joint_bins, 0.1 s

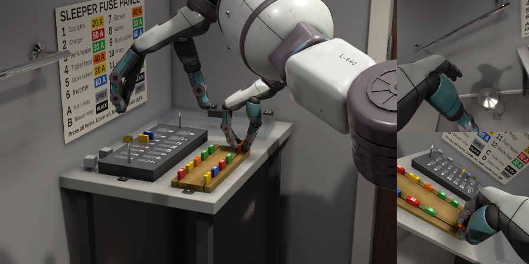R joints 0 18 18 118 11 -79 15, 509 -460 860, 0 0 -100, 91 -41 0, 6, tips 22 44 154, 34 72 155, 9 70 155. L joints 68 28 -61 109 34 -95 62, 681 5 1100, 0 0 -100, -100 0 0, 119, tips 21 13 152, 30 -130 154, 6 -130 154. Torso joints 568. Base. Camera 625 1117 1408, 0 -95 -31, -100 1 -1

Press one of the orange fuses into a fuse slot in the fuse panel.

128 128 128 128 128 128 128 0 128 128 128 128 128 128 128 128 128 128 128 128 128 128 128 128 255 128 128 128 128 128 128 128 128 128 128 128 128 128
